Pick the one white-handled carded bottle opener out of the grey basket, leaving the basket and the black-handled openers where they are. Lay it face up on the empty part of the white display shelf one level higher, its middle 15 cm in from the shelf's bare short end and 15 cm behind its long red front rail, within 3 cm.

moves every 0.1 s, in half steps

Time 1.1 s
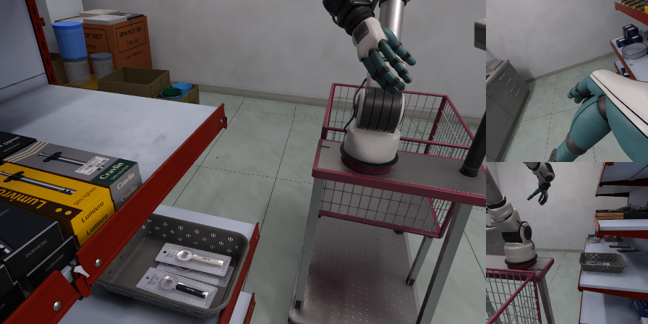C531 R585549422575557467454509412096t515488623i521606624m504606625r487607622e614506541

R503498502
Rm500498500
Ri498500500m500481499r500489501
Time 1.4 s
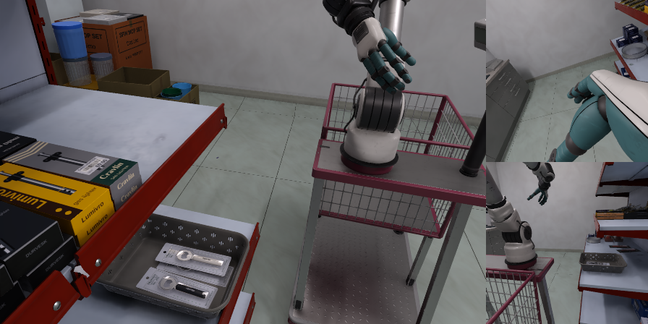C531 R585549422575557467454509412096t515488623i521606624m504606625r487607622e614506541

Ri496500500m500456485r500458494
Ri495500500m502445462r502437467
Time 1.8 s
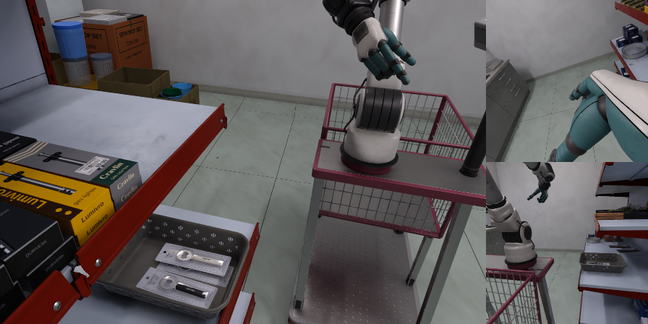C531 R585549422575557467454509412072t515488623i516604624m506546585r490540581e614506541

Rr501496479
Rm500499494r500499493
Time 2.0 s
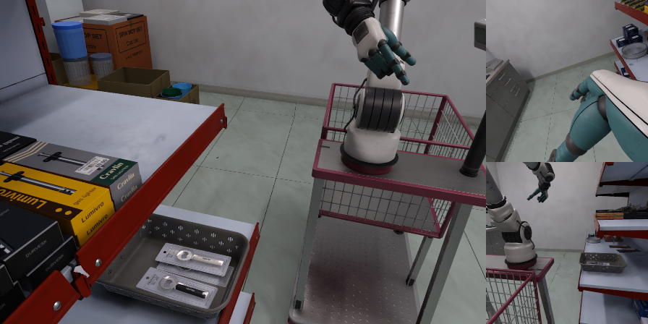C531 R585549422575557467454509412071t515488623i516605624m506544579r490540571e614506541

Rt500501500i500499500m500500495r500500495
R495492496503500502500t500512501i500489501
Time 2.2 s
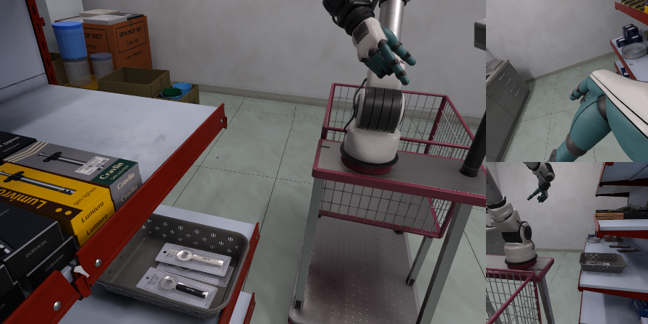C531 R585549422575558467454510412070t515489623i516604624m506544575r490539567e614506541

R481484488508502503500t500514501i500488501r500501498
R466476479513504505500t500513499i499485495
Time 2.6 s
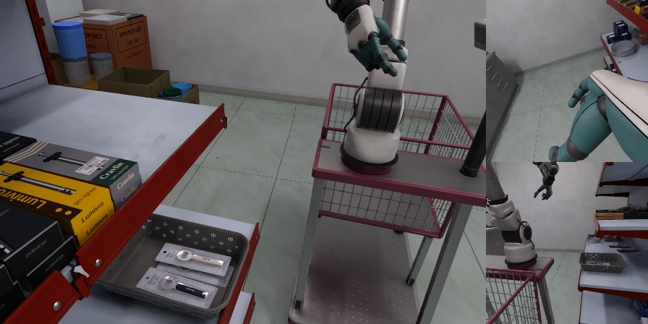C531 R578545418572563471451516415044t515505622i515585620m506544574r490540566e613500531

R429486455524518508500t500511485i501490488
R423500452521524509500t501511489i501492494
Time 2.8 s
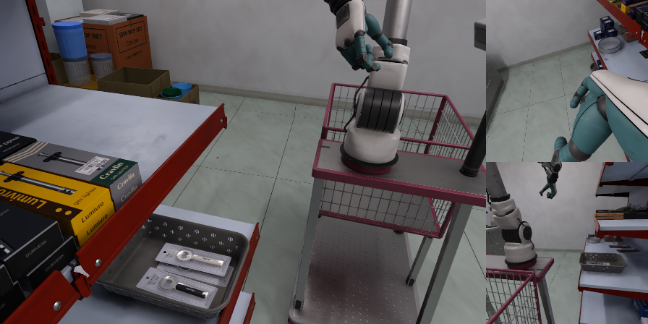C531 R567544411567569472443524422030t516515610i516576608m506544574r490540566e612495521

R422516454518530509500t500505495i500497499
R424532461512534507500t500505498
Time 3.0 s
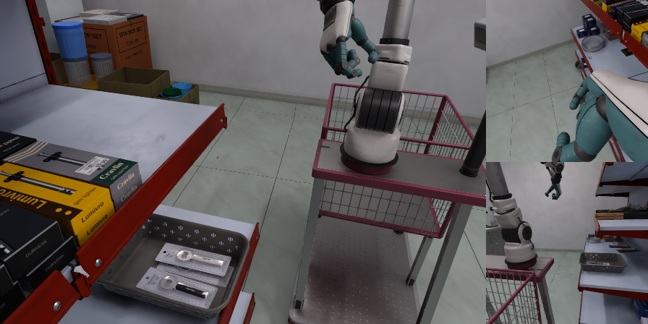C531 R558546406561573470433527430025t516519607i516574608m506544574r490540566e611492512

R427544466508536506500t500505499i500498499m500500499r500500499
R429556470505536504500t500500499m501500500r501500500
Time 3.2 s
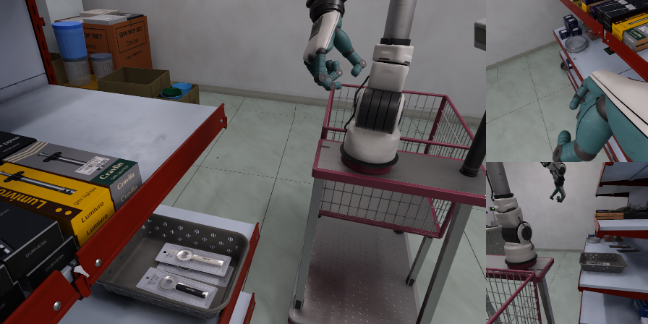C531 R549552402556575464424528441021t516522606i517573607m506544574r490540566e609490506

R431562474503536502500t501502500i501495499m500500498r500500499
R432568477502536501500t500504499i501493498m500500497r500500497
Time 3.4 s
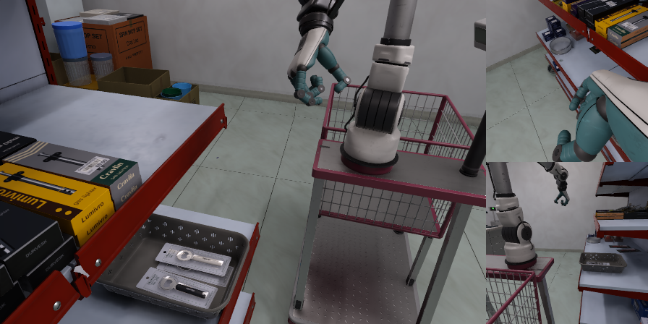C531 R541559399550575458417528451020t517522606i517570607m506544573r490540565e607489500

R433570478503534500500t500499500i500499500m500500501r499500500
R432574480503534500500t500503499i500498500m500499500r500500499
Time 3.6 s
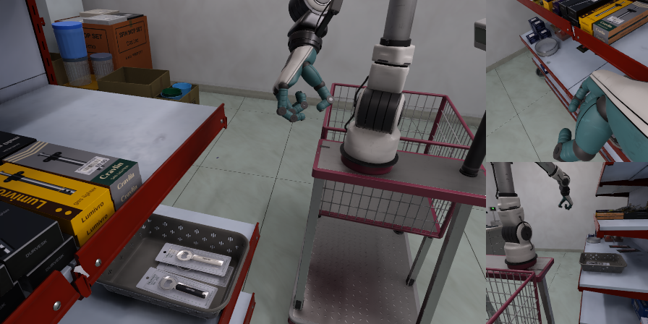C531 R533568396545575453412529462018t516523606i517568606m506544573r490540564e603488493

R434574481501534498500t500498501i499504502m500500502r500500502
R437576484501536498500m500500501
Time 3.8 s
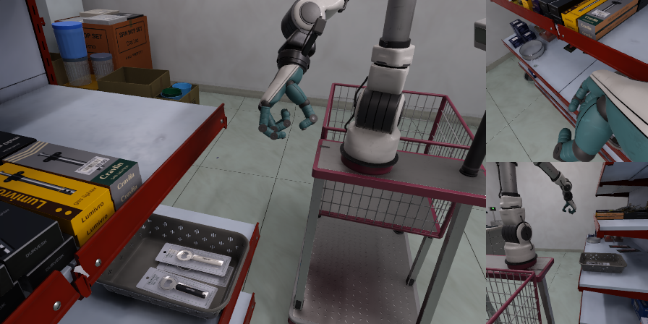C531 R525576393540575448408531474018t516523606i517570607m506543573r490540565e599488485

R440576486500536500500
R441572487499538502500
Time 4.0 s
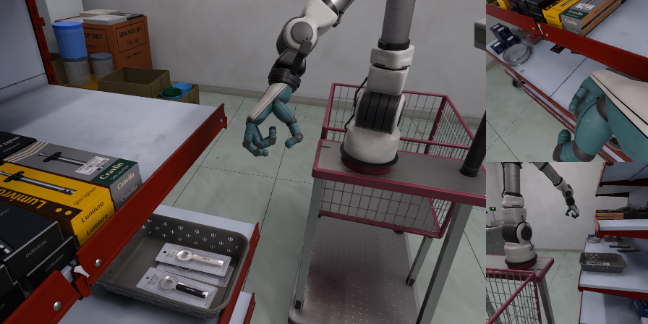C531 R520582392535575444406531483020t516522607i517571608m506543574r490540566e595488477

R446566491500538503500
R453560499500536503500
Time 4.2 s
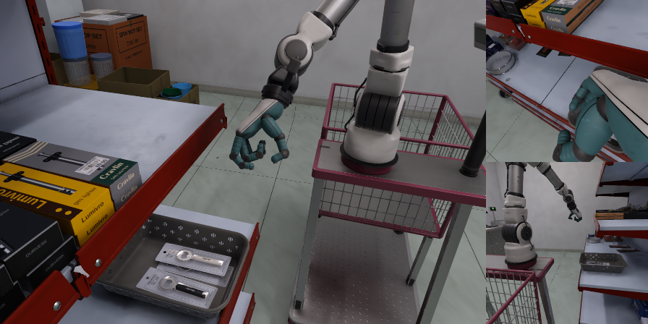C531 R512592390524575439405530500020t516522607i517572608m506543574r490540566e591489470

R455558503500538503500
R459556506502538501500
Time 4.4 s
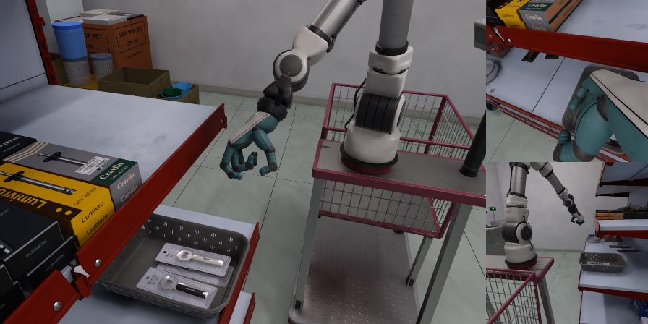C531 R506598391515576436405530513020t516522607i517572608m506543574r490540566e587490464

R465556513503538500500
R464556520503536500500
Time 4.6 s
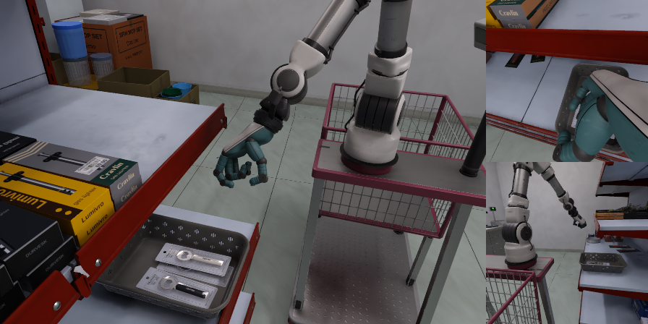C531 R502605392506576436409530527020t516522607i517572608m506543574r490540566e584492458

R464556523503536500500
R463560524501536498500e450522463
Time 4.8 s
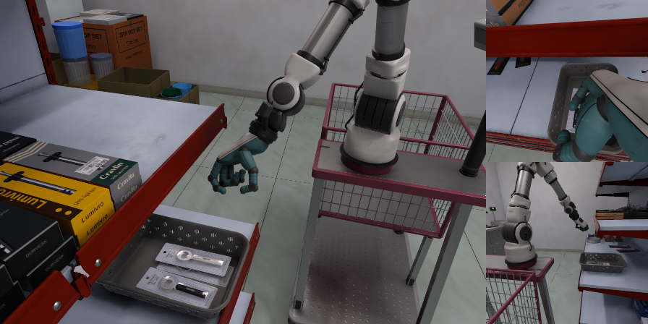C531 R498610394500577436412530536020t516522607i517572608m506543574r490540566e580494454

R463562524501536498500e443526466
R462562526500538500500
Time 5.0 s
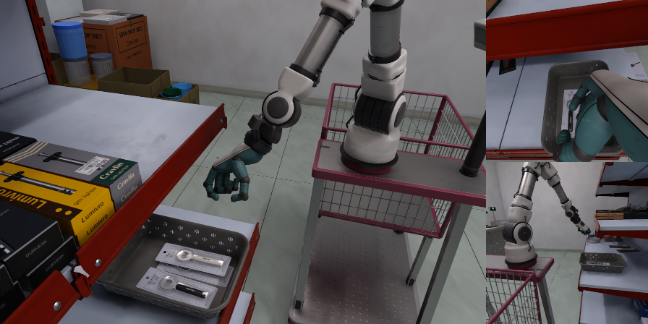C531 R493617397492577437418531548020t516522607i517572608m506543574r490540566e573496451

R466562524498538499500
R470560519497536500500
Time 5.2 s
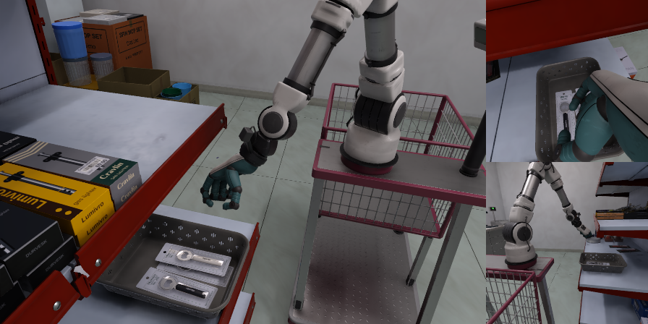C531 R488626400481577438428532562020t516522607i517572608m506543574r490540566e567500446

R474562517498536503500
R478558518499536504500
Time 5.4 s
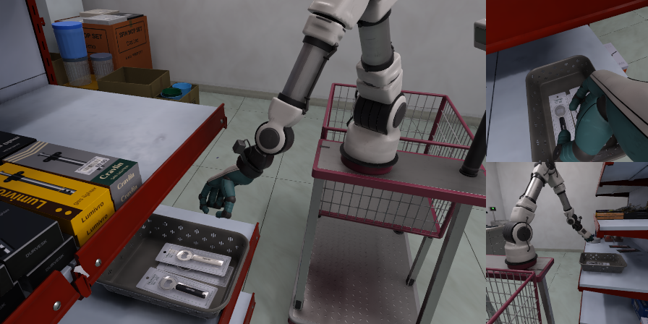C531 R485633402472576441436532570020t516522607i517572608m506543574r490540566e562504442

R482558519502536504500
R485554519505536507500
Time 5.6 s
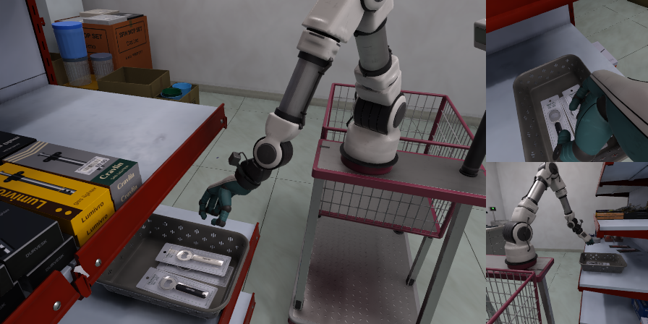C531 R482640404463576446446530579020t516522607i517572608m506543574r490540566e558509436

R490548520505536509500
R491544521508534509500
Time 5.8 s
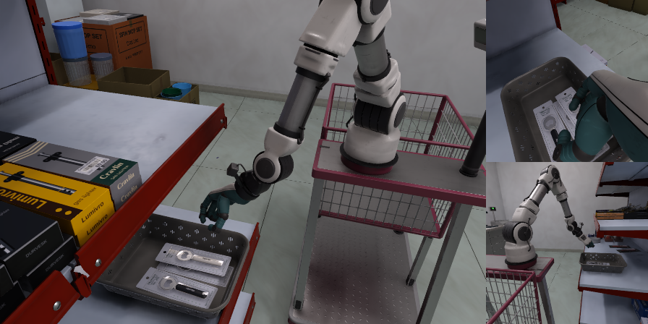C531 R481645406454576454456526586020t516522607i517572608m506543574r490540566e556514430

R492544524511536509500
R494542523511534509500
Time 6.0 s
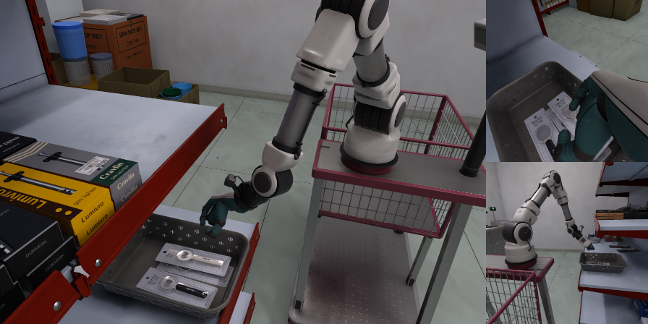C531 R479650409446576463468521592020t516522607i517572608m506543574r490540566e554519424

R494540523509534507500
R493538522512534504500
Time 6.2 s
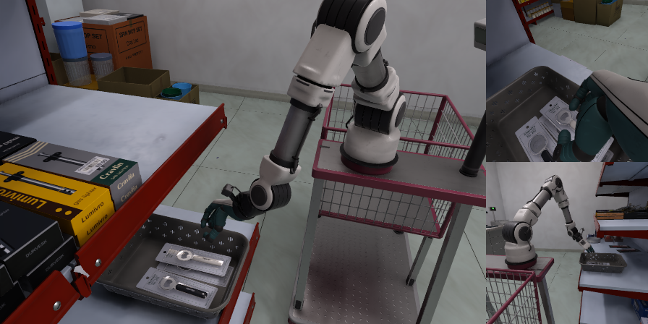C531 R478655412440576474479517596020t516522607i517572608m506543574r490540566e552525419

R494538521512534501500
R495538519511534499500
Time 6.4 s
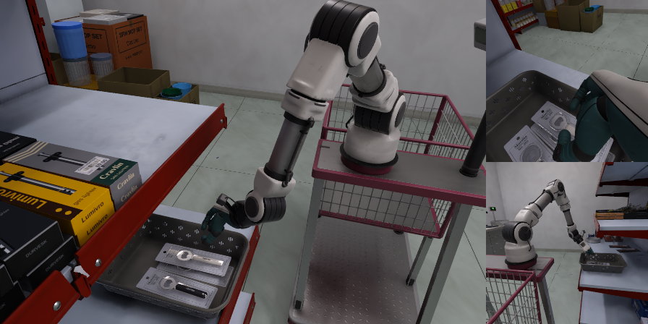C531 R477659415438577485492513599020t516522607i517572608m506543574r490540566e549530416

R495538519512534497500
R496534518511532496500
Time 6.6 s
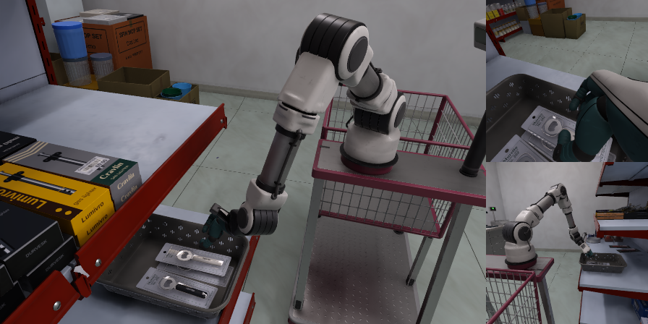C531 R476664417437578497505508600020t516522607i517572608m506543574r490540566e545536414

R498528516509528495500
R499522512508522493500
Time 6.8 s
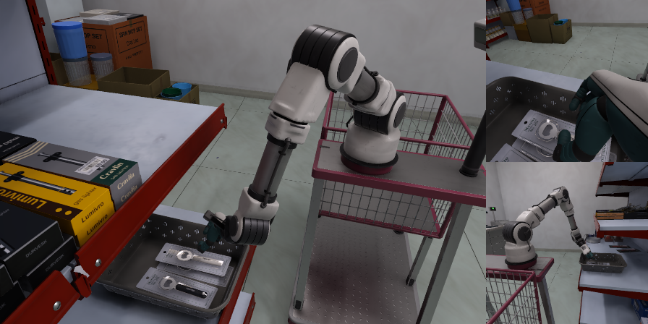C531 R476667419439579505515505599020t516522607i517572608m506543574r490540566e541541413

R497516510507518495500
R498512509505514497500
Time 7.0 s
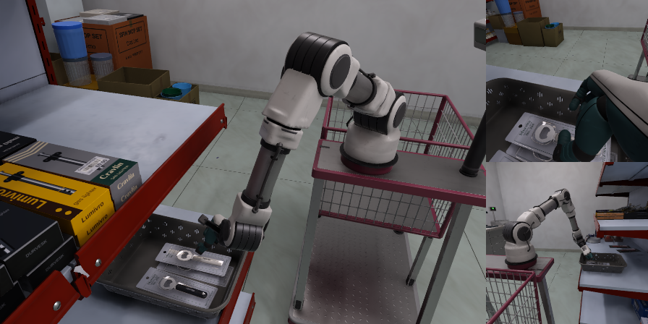C531 R476669420442580511521502598020t516522607i517572608m506543574r490540566e538544413

R499508507504510498500
R499502504501506498500
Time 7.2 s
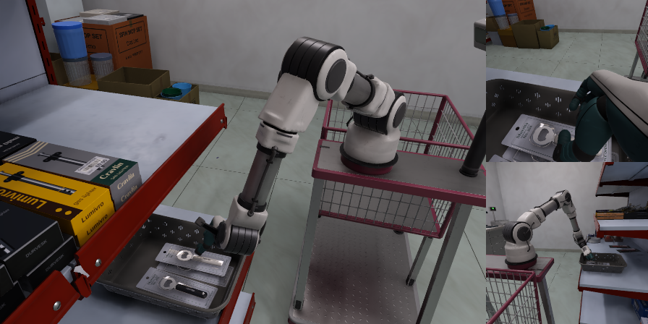C531 R476670421443581514524500597020t516522607i517572608m506543574r490540566e537546413

R500498503501504498500
hold
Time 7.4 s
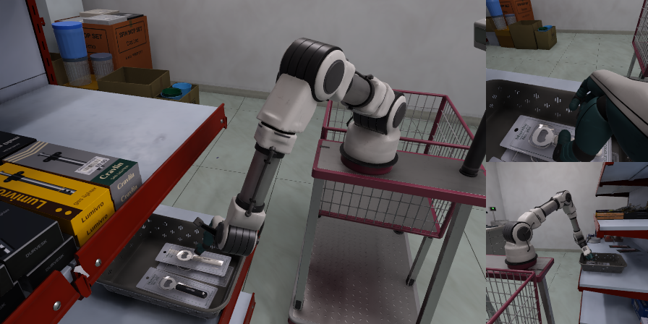C531 R476671421443581515526500597020t516522607i517572608m506543574r490540566e536547413

hold
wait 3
R503494502
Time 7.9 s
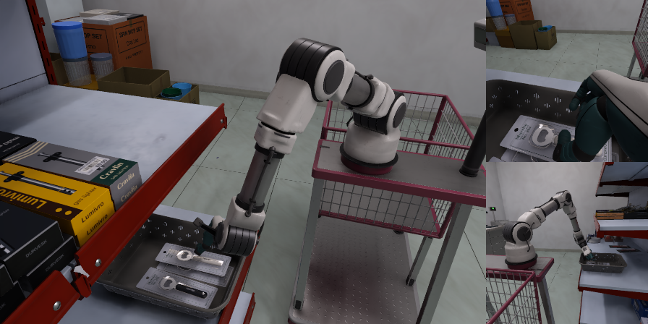C531 R476670421443581515526500597020t516522607i517572608m506543574r490540566e536547413

hold
hold
hold
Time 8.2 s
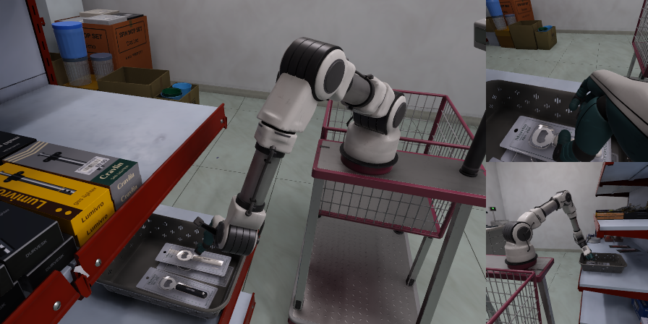C531 R476670421443581515525500597020t516522607i517572608m506543574r490540566e536547413

R499508502498500496500
R495520503496500492500
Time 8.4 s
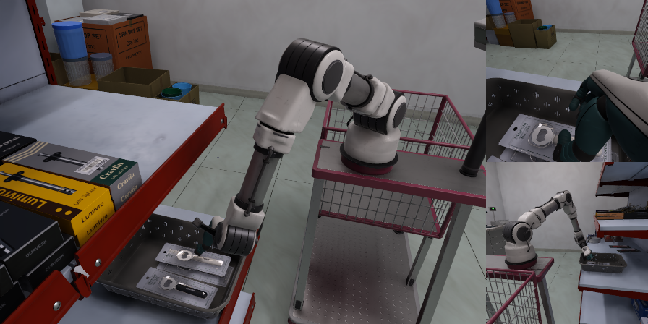C531 R475672421445582514526500597020t516522607i517572608m506543574r490540566e535547414

R489532507496500489500
R488540506495500486500
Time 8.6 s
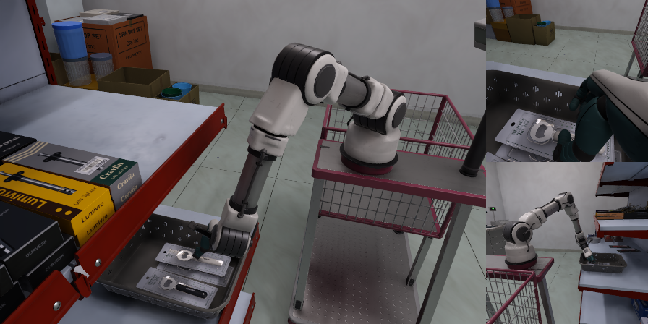C531 R474676422449585513525501597020t516522607i517572608m506543574r490540566e532550415

R486542505496500489500
R488540506496500492500
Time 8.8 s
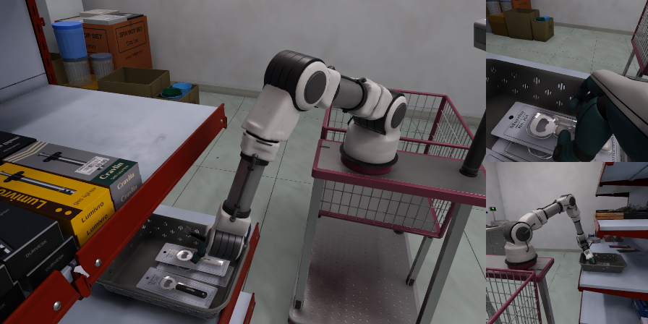C531 R472681422452587512526501597020t516522607i517572608m506543574r490540566e529553416

R491534505498500493500
R495526503
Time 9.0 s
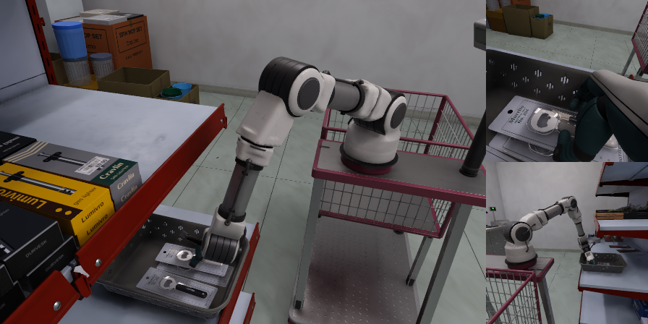C531 R472684422454588512526501597020t516522607i517572608m506543574r490540566e526557417

R498520503
R499514502
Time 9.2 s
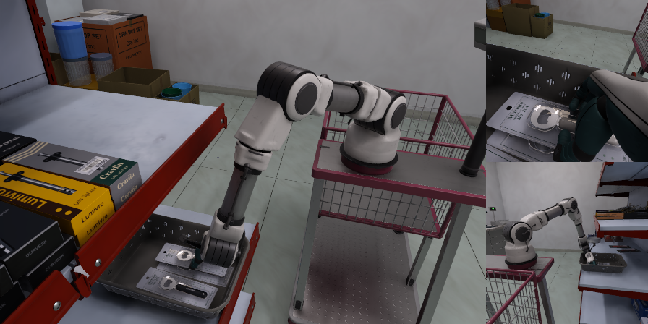C531 R471688423454588512526501597020t516522607i517572608m506543574r490540566e526559417

hold
hold
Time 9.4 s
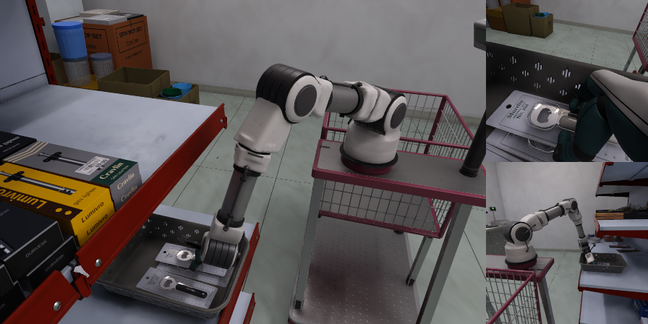C531 R471688423454588511526501597020t516522607i517572608m506543574r490540566e525560417

R502496501
Rt501510500i501495500
hold
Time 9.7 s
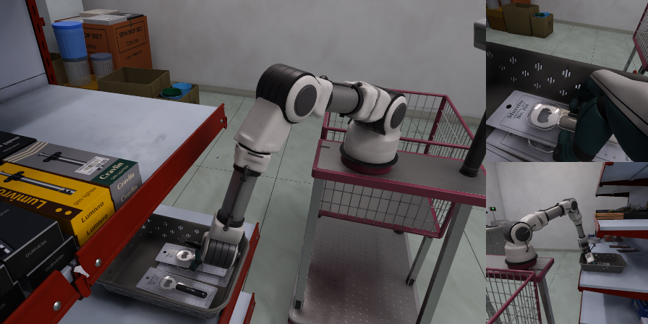C531 R471688423454588511526501597018t516524607i517571608m506543574r490540566e525560417

Rt501507500i501495500
Rt500499500i500495500
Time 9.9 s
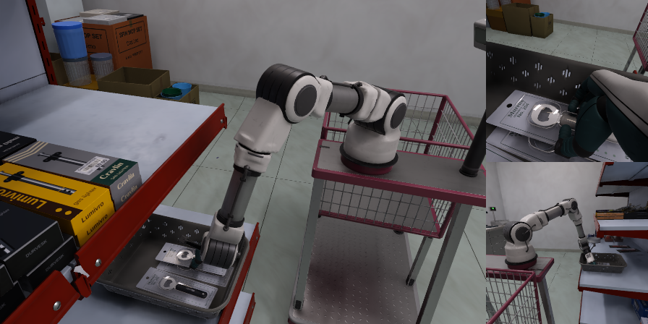C531 R471688423454588511526501597011t517529607i517568608m506543574r490540566e525560417

Rt500496499i500497499
Rt500500498i501495497m500500497r500500497
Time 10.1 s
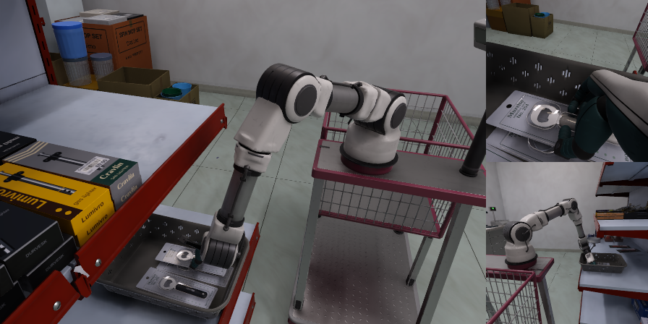C531 R471688423454588511526501597012t517527607i517566608m506543574r490540566e525560417

Rt500505497i501494497
R502496501t500508497i501492497m500500497r500500497
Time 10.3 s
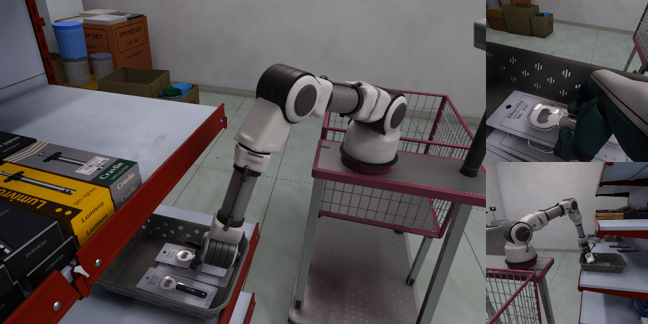C531 R471688423454588511526501597012t517527606i518565607m506544572r490540563e525560417

Rm500500497r500500497
Rt501507497m500500497
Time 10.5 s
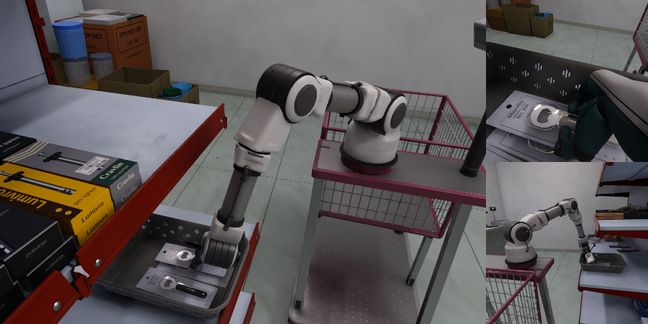C531 R471688423454588511526501597012t517527607i517565608m506544570r490540562e525560417

R502492501m500500497r500500497
R502486501i502491496m500500497r500501497
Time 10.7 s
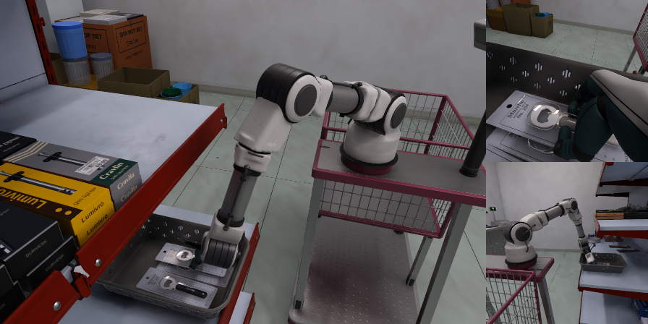C531 R471688423454588511526501597012t518527607i517565608m506544568r490540560e525560417

R503474500
R504464501m500500497r500501498
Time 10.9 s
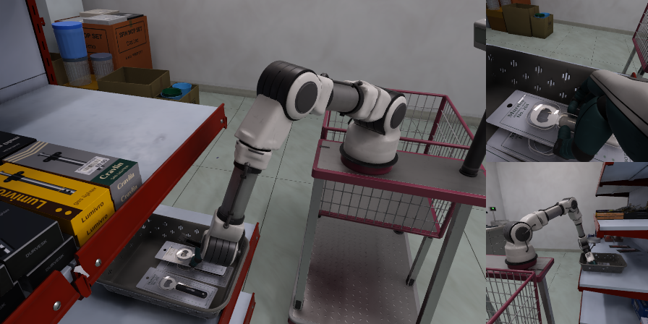C531 R471686423454588512526501597012t518527607i518565608m506544567r490541558e526558417

R507458501
R509456502m500500497r500501498
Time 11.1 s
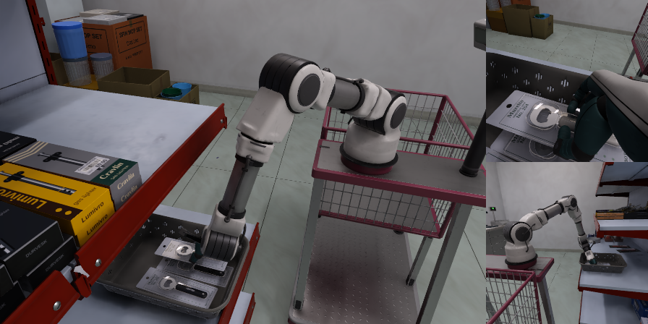C531 R472682423454588511526501597012t518527607i518565608m506544565r490542557e527554418

R507462501
R507470501
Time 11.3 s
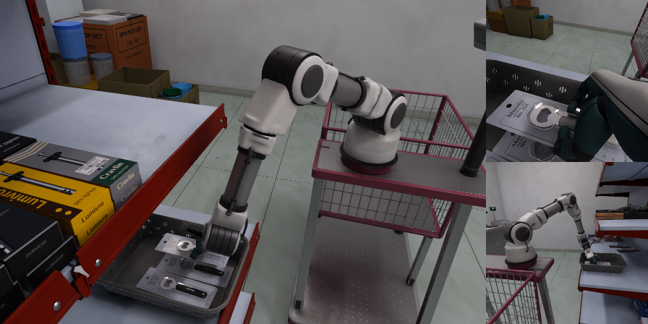C531 R472678423454588511526501597012t518527607i518565608m506544563r490542556e528551419

R506480502t499507497m500501499r500501499
hold
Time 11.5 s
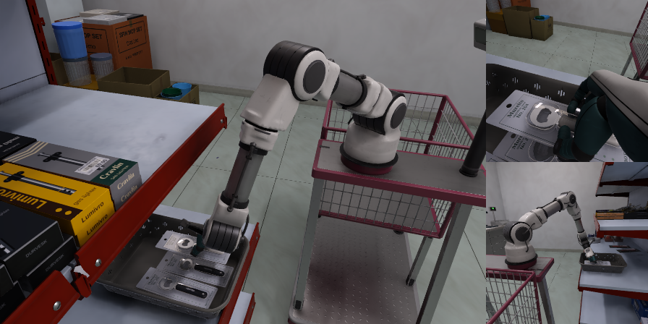C531 R473676423454588511526501597012t518527607i518565608m506544563r490543556e529549419

R502494501
hold
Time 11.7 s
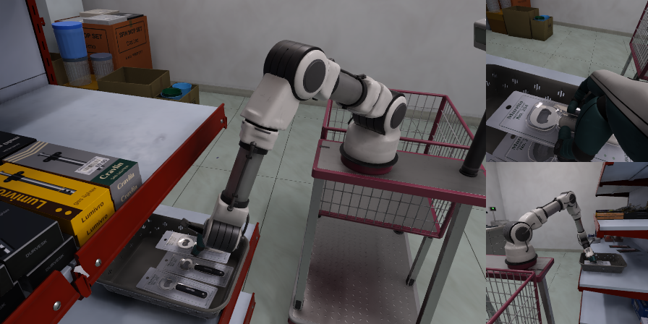C531 R473676423454588511526501597012t517527607i518565608m506545562r490543555e529549420

hold
R506480499500498503500
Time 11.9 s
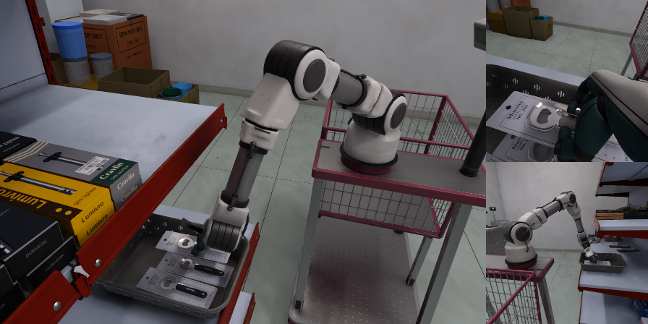C531 R473676423454588511526501597012t517527607i518565608m506545562r490543555e529549420

R512464501
R518446509502498504500
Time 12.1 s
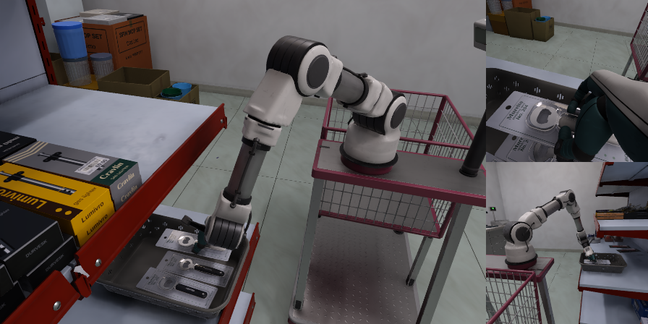C531 R474672423453588511525501597012t517527607i518565608m506545562r490543555e530546420

R525434520502496507500
R534420531503494510500
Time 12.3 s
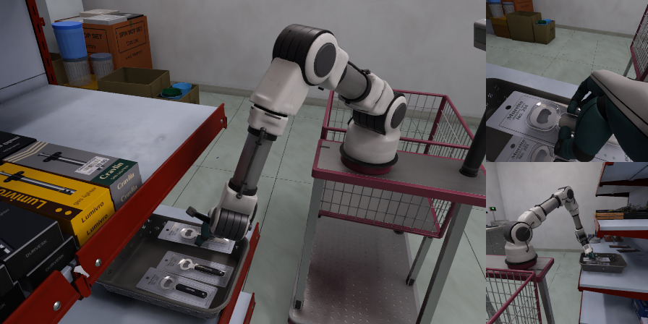C531 R476665425451586511523501597012t517527607i518565608m506545562r490543555e534540421

R538412542504492511500
R530404543504490511500
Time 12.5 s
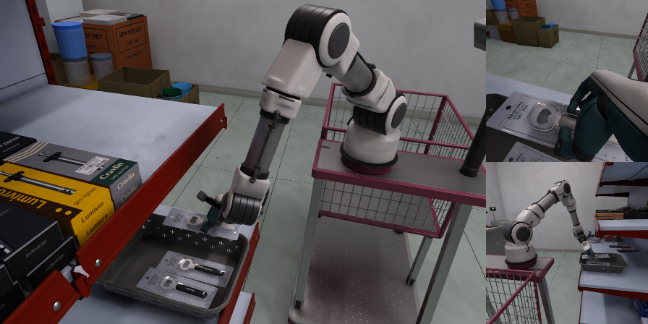C531 R480656429447584511520500598012t517527607i518565608m506545562r490543555e540531423

R518402542505490507500
R519410553506494499500
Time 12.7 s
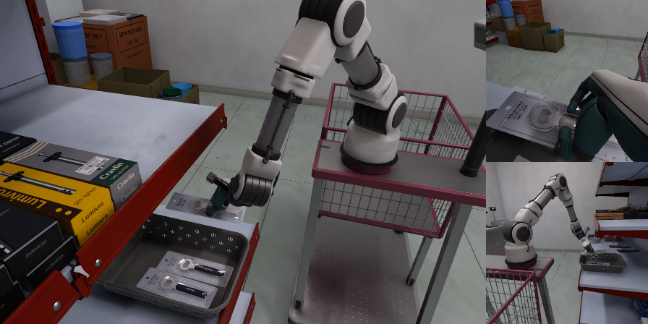C531 R482646433444583510516499599012t517527607i518565608m506545562r490543555e546522428

R527422569504498495500
R534438583502502494500
